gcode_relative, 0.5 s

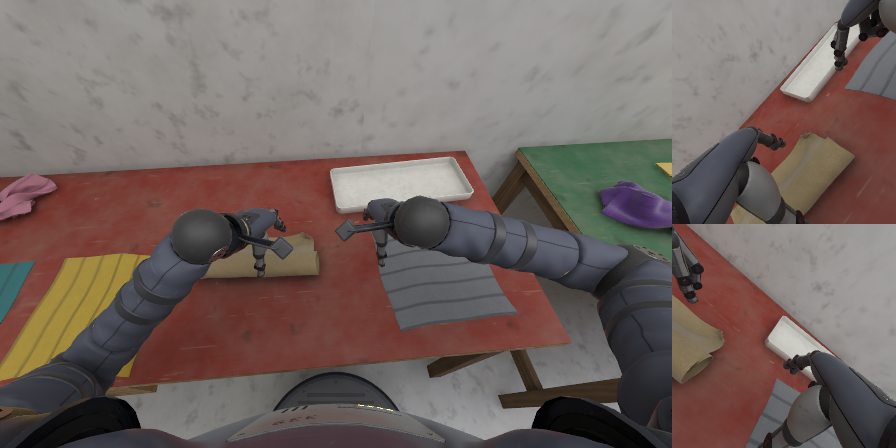R 444 -86 910, 0 1 -100, 99 15 0, 96, tips 15 -12 123, 23 106 124, 6 106 125, -10 40 66, -21 39 60. L 418 139 910, 0 -1 -100, -98 21 0, 96, tips 15 12 123, 23 -101 126, 6 -106 125, -10 -40 66, -21 -39 60. Base. Head 0 54. Camera 123 0 1407, 58 0 -81, 0 -100 0

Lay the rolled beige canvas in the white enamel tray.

T1 G91 G1 X-9.3 Y89.2 Z-4.2 A1.9 B0.2 C-3.1 S96.0
T2 G91 G1 X2.6 Y79.3 Z-4.5 A-1.9 B0.4 C7.6 S96.0
